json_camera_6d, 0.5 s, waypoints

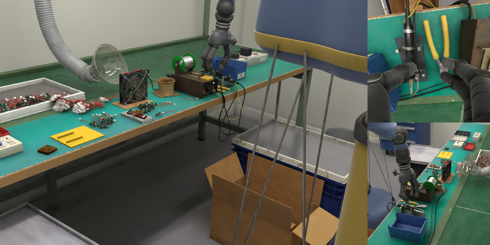R 140 -241 1906, -12 87 47, -78 21 -59, 47, tips 0 -35 176, 15 34 178, -15 34 178. Camera 574, 4 -93 -37
{"arm": {"position": [0.140, -0.241, 1.906], "rotation": [0.619, 0.438, -0.652, -0.776, 0.212, -0.594], "gripper": 0.047, "thumb": [0.000, -0.035, 0.176], "index": [0.015, 0.034, 0.178], "middle": [-0.015, 0.034, 0.178]}}

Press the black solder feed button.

{"arm": {"position": [0.139, -0.228, 1.912], "rotation": [0.619, 0.440, -0.650, -0.775, 0.210, -0.596], "gripper": 0.046, "thumb": [0.000, -0.035, 0.176], "index": [0.015, 0.034, 0.178], "middle": [-0.015, 0.034, 0.179]}}
